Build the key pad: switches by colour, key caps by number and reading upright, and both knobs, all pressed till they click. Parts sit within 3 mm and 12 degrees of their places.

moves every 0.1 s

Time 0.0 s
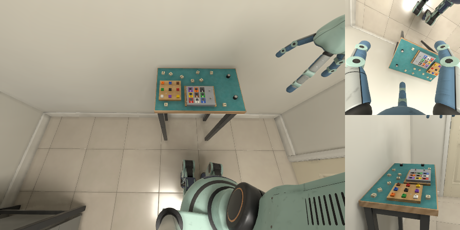C565 R596576328500600501401500510142t500418647i571541647m429541647e555503253

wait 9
R499500500t500501500i499500500m501500500
R494503503500501500500t500512500i490494500m510494500
R486507506500502500500
R471513512500503500500t500510499i491495499m509495499
R458518517500505500500t500507499i491495499m509495499
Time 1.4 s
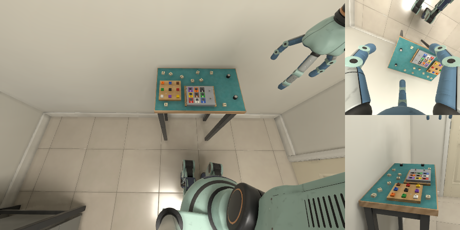C565 R589579331500600501401500513123t500430647i560535647m440535647e555503253

R451521520500506500500t500506500i490495500m510495500
R449522522500507500500t500506500i490494500m510494500
R447522522500507501500t500506500i489494500m511494500
R448522522500506501500t500507500i490494500m510494500
R447522521500506501500t500508500i490494500m510494500
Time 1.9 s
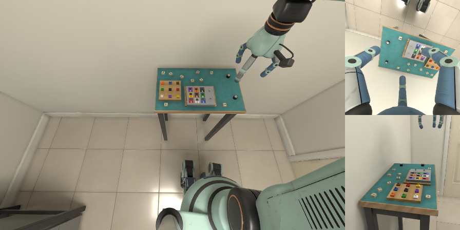C565 R562591342501600500403501525094t500440646i545526647m455526647e554505259

R448522521501506501500t500508500i490494496m510494496
R449522521501506501500t500509500i490494492m510494492
R450523521500507501500t500509500i488493487m512493487
R451523521500506501500t500511497i490494490m510494490
R453523520500506500500t500512493i490494494m510494494
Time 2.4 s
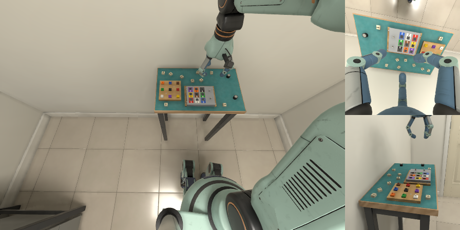C565 R534603352501600500407501536058t500454646i528516635m472516635e548510273

R456522518501506500500t500512489i491495498m509495498
R457523518501505501500t500512489i495497499m505497499
R460523517500505501500t500510493i496497500m504497500
R462523516500505501500t500507497
R466522514501504501500t500506499i498499500m502499500
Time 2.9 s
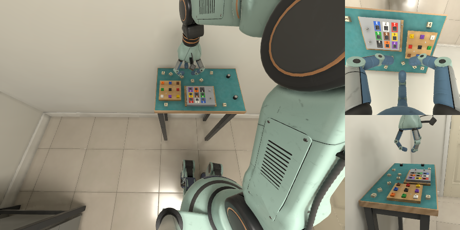C565 R512615361501600499411501545033t500472633i520511633m480511633e538520287

R469522513501504501500t500505500
R474521511500503500500t500505500
R479520509500502500500
R485515506501502501500
R491509503
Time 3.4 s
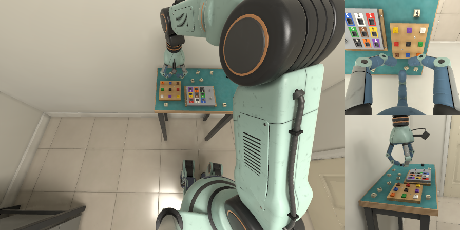C565 R498625367500600500413500550027t500479633i519511633m481511633e531528295

R496503501
R499501501500500500500
hold
hold
B501500500
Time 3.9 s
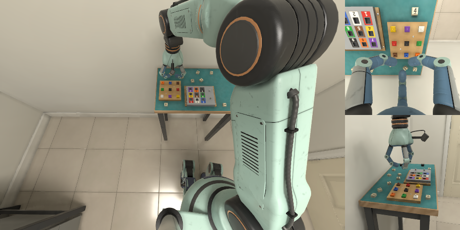C565 R497626367500600500413500550027t500479633i519511633m481511633e530529296

B507504500
B517509500
B522512500
B517509500
hold
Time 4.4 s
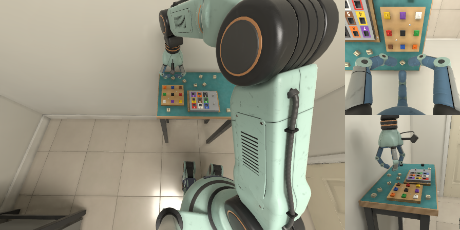C565 R498627367500600499413500550027t500479633i519511633m481511633e531529294

hold
hold
hold
hold
hold
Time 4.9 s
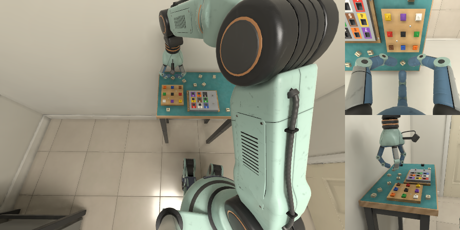C565 R497626367500600500413500550027t500479633i519511633m481511633e530529296

hold
R500505500
R499512500
R499523500
R499531500
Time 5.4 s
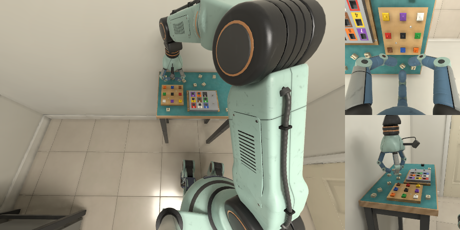C565 R497633367500600500413500550027t500479633i519511633m481511633e530531297

R499535500
R499535500
R499526500
R500516500
R500507499
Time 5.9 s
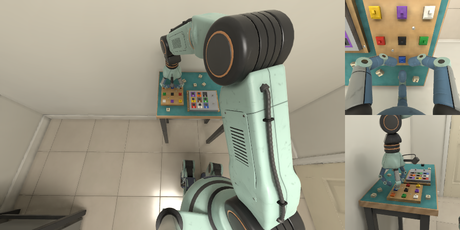C565 R497647367500600500413500550027t500479633i519511633m481511633e528537302

hold
hold
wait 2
R500503500
R500506499500499500500
R500508499
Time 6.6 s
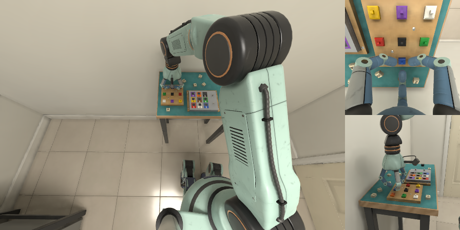C565 R496648367500600500413500550027t500479633i519511633m481511633e527538302

R500507499t500504500i495497500m505497500
R501506500
R501504500t500504500i495497500m505497500
R500502500t500504500i495497500m505497500
Rt500504500i495497500m505497500
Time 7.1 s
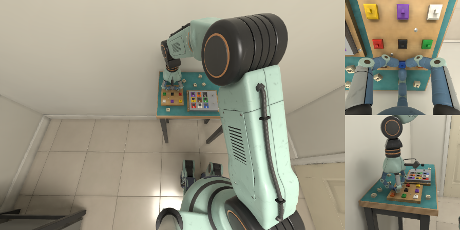C565 R497651367500600500413500549016t500483633i513508633m487508633e527539303

Rt500499500i499500500m505497500
Rt500501498i497498497m502499498
Rt500504496i494496494m504498495
Rm504498496
R500499500t500504498
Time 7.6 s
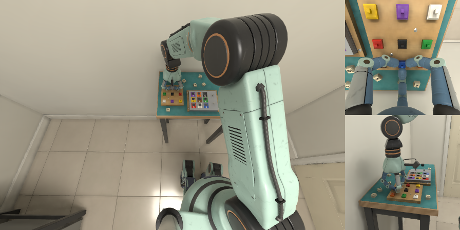C565 R497651367500600500413500549015t500483632i513508633m488506632e527539303

R500494500
R501488499i493495495
R506481496
R513477492
R526484484
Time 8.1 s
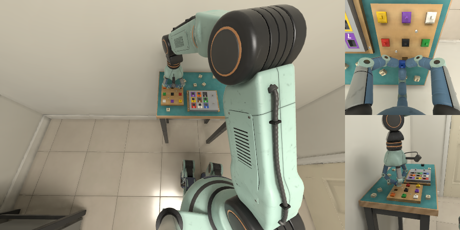C565 R499644365500600500413500549015t500483633i513508633m488506632e530534300

R538494476
R544499472
R545500471
R545500471t500505497i493494495
R546500471i493494494m505498497
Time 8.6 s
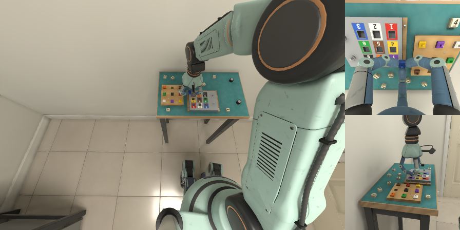C565 R522642351500600500413499549015t500483633i514508633m488506632e541522290

R545504471
R542508473t500504497i494494495m504499498
R531508480
R519507488i493494495
R508505495i494494495m503499499
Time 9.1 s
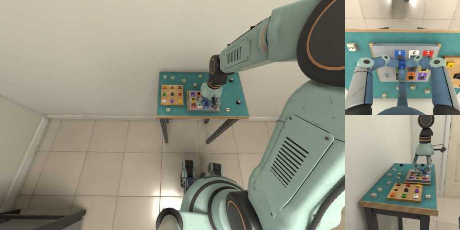C565 R541646339500600500413500549015t500483633i514508633m488506632e549517284

R502504498
R500502500
hold
hold
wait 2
R500501500500501500500
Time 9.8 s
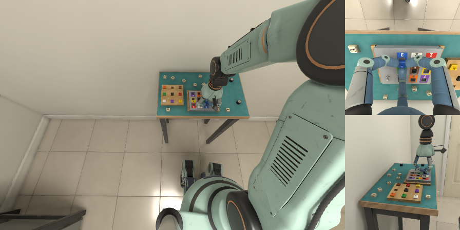C565 R542647338500600500413500549015t500483633i514508633m488506633e549517285

R500502500500502500500
R501503500500502500500
R501504500
R500506500
R500507500
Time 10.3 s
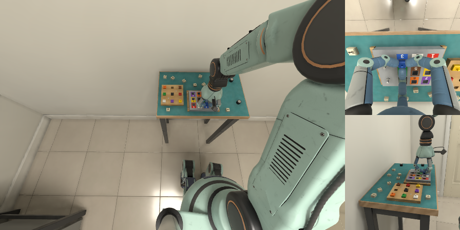C565 R542648339500600500414500551015t500483632i514507633m489507632e549518286

R500509500t500505498i493494494
R500508500i492494494
R500507501t500506497i491494494m504498498
hold
Ri491496496m506496497
hold
Rt500505498i493497497m505497497
R500502501t500502499i497499499m502499499
R500499501t500499500i501500500m499500500
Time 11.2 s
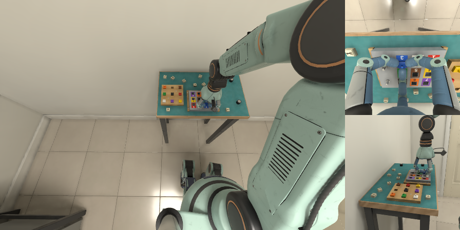C565 R542649338500600500414500551015t500482632i514507632m489507631e549518287

R500499501t500496500i503502500m497502500
R500498500t500496500i504502500m496502500
R500492500t500498500i503502500m495503501
R499487500i502502500m496503501
R493488501500502500500m497502501
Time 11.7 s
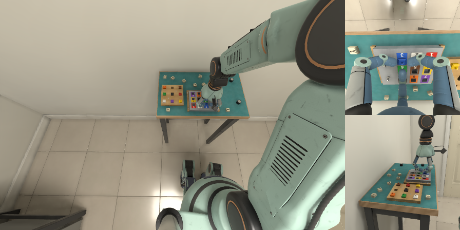C565 R542646338500600500414500551024t500479632i518509632m484509632e549517284

R483493502500504500500t500500501m498501501
R467497505500508500500
R453499506500512500500
R445500507500514500500
R443501507500515500500
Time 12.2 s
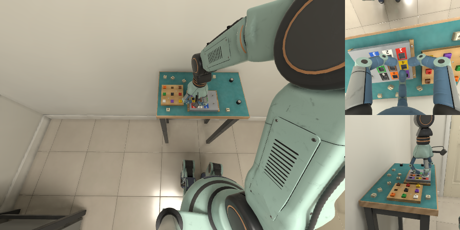C565 R522644341500600500424500565026t500479633i519510632m482510633e541518286

R443501507500515500500
R443500507500515501500
R444500507500515501500
R448501506501514501500
R462506505501510501500
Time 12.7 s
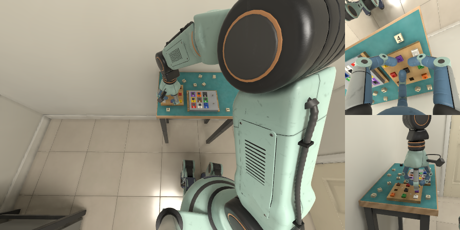C565 R492644344500600500445500583026t500479633i519510632m482510633e528525290

R477509503500506501500
R489508502
R497505500500501500500
R500502500
hold
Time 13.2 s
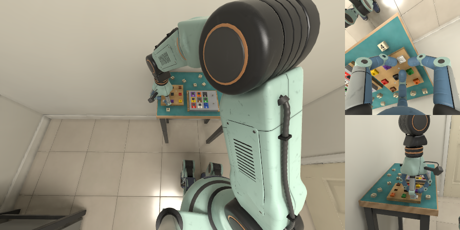C565 R486647345500600500450500587026t500479633i519510632m482510633e524528292

hold
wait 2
R501502498
R501505497
R501507498
R500508499t500506500i496498501m504497500
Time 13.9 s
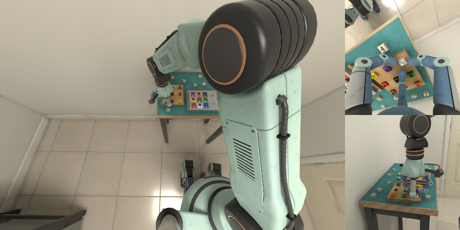C565 R486649344500600500450500587026t500479633i519510632m482510633e523529293

R500506500
R500504500i496498500m504497500
Rt500504500i495498500m505498500
Rt500499500i495498500m505498500
Ri495498500m501500500
Rt500501498i498499498m503499498
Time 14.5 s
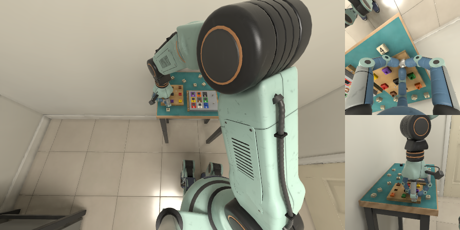C565 R486651344500600500450500587015t500483633i513506634m487507634e523530293

Rt500504497i495498496m505498496
Rt500505498m506497496
R500500500t500505498i494498496
R500495500i494497496m507496496
R502488500t500506497i493496496m508495495
R508479499t500506496i493496495m508495494
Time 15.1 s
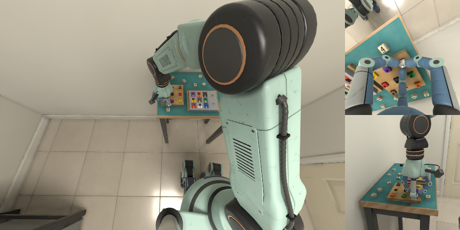C565 R487649344500600500450500587015t500484633i513507633m487508633e524528292

R518475498
R536482496
R552494494
R561499492
R563501492500500500500
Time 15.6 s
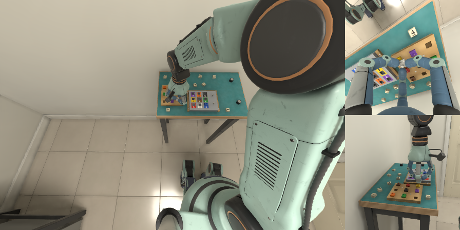C565 R508642341500600500450500587015t500484633i513507633m487508633e536519286

R561504492
R557508493
R543508495
R526507497
R512505498
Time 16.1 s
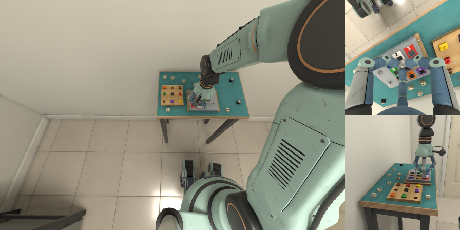C565 R533645339499600500450500587015t500484633i513507633m487508633e546517284

R504504500
R500503500
hold
hold
hold
hold
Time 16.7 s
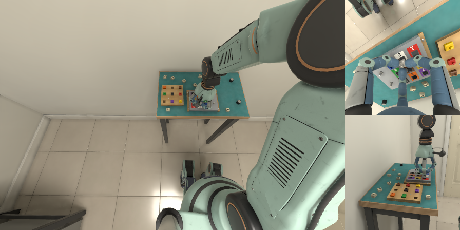C565 R534646338500600500450500587015t500484633i513507633m487508633e546517285

R500501500499500499500
R499502499
R499504499
R500505500
R500507500
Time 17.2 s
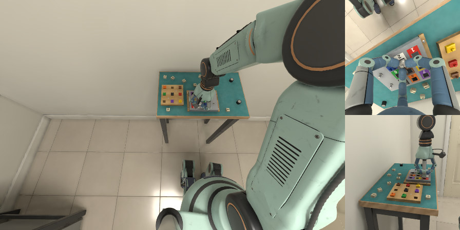C565 R534647338501600499450501587015t500484633i513507633m487508633e546518286

R500508500
R500508500
R500508500i494497497m509495494
R500508500
Ri493496496m508495495
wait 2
R500503500t500503499i496498498m504497498
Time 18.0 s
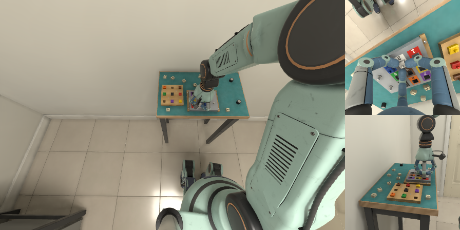C565 R534649339501600500450501587015t500483632i513507631m487508632e545519287

R500499500t500500501i499500500m501500500
R500499500t500498500i502501500m498501500
R500498500t500495500i504502500m496502500
R500493500t500496499i505503500
R499487500t500498500m497502500
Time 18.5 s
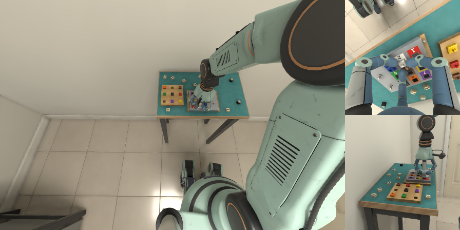C565 R534648338501600499450501587022t500480632i516509632m484509632e546518286

R493488502i502502501
R485493506t500499501i501501501m499501501
R472498511i501501501
R460500515
R453500518m499500500
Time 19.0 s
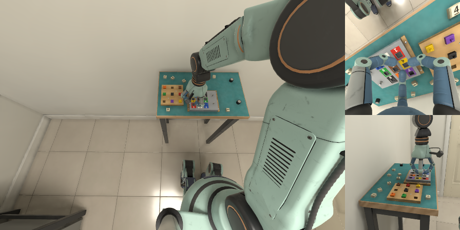C565 R525644341501600499450501587026t500479633i518510632m482511633e541519287

R452500519
R451500519
R451501518501500501500
R452501517
R456501516
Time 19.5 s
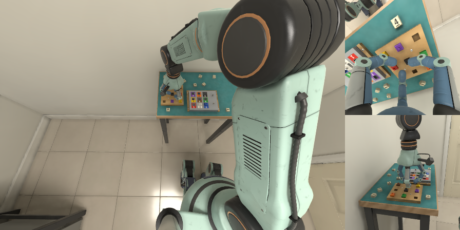C565 R496644352501600499450501587027t500478633i518511633m481510633e529528294

R467504513
R480507508
R491506503
R498503501
R500502500500500501500
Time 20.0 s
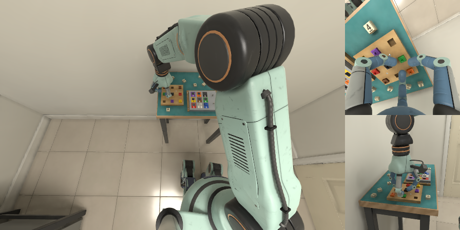C565 R486646356501600500450500587027t500478633i518511633m481510633e523533297

hold
hold
hold
hold
R500503499
R500507499
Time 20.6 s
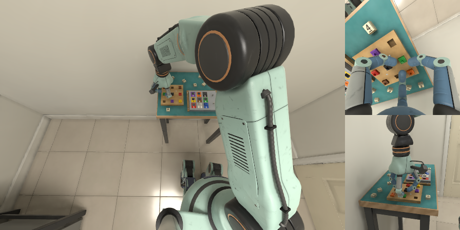C565 R486648356500600500450500587027t500478633i518511633m481510633e523534297

R500509499
R500509500t500505500i496498500m505498500
R500506500
R500504500t500505500i496497500m505498500
Rt500504500i496497500m505497500
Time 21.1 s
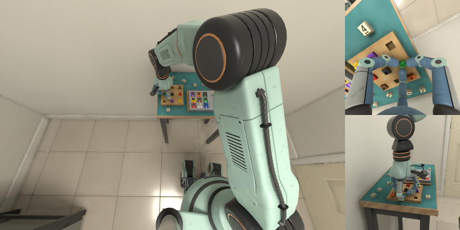C565 R486651355500600500450500587017t500484633i515508633m486509633e522535298

Rt500504500i496497500m504497500
Rt500499500i495498500m500499500
Rt500500499i499500499m502498498
Rt500503497i497498497m505497496
Ri496498497m507497496
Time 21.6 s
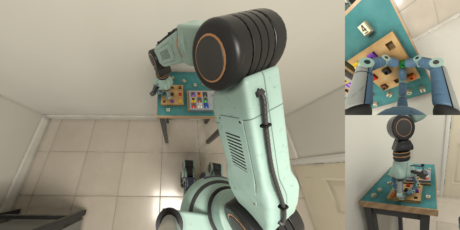C565 R486651355500600500450500587015t500483633i512507632m486508633e522535298

R501499500t500505497i496498497
R500495500m506496496
R501488500
R508479499i495497497m506495496
R517475498
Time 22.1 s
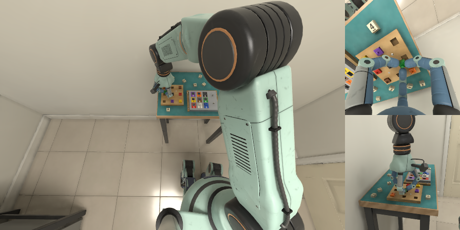C565 R488645355500600500450500587015t500484633i512507632m487508633e524532296

R533483495m506495495
R547494492
R555500491
R557500491i494497496m507494495
R558500491t500506497
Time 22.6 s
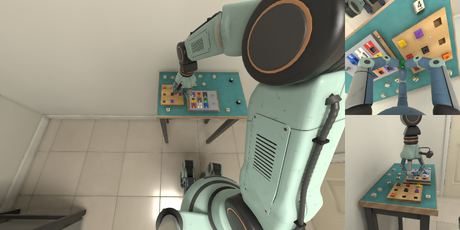C565 R515642351499600500450500587015t500484633i512507632m487508633e537523291

R557500490i494496495m508494494
R556504490
R551508492t500506496i494496496
R538509494
R523507496
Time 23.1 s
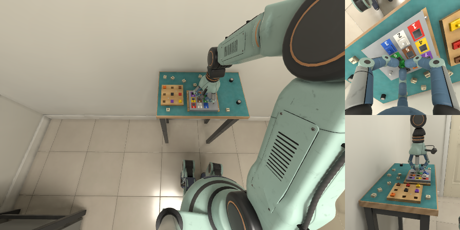C565 R541645347499600500450500587015t500484633i512507632m487508633e548520288

R511505498
R503504500
R500502500500500500500
hold
hold
hold
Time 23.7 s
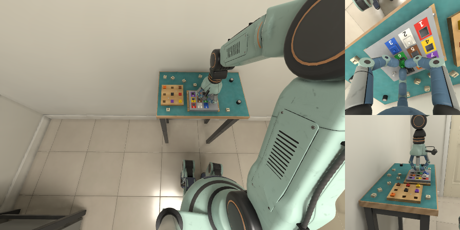C565 R542646347500600500450500587015t500484633i512507632m487508633e549520289

hold
R500501500500500499500
R500502501499500499500m508493494
R500504501
R500505500
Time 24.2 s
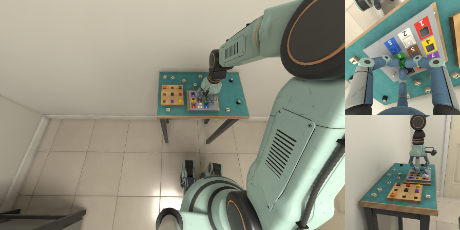C565 R542647347501600499450501586015t500484633i512507632m487508633e549521290

R500506499
R500507499
R500508500
R500508500
hold
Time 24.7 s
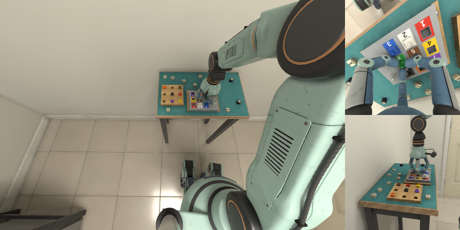C565 R542649347501600499450501587015t500483632i512507631m487508633e549522292

Ri493496496m508495495
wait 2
R500503500t500503499i496498499m504497498
R500499500t500500501i500499500m500499500
R500499500t500498500i502501500m498501500
R500498500t500495500i504502500m496502500
R500490500i505503500m495503500
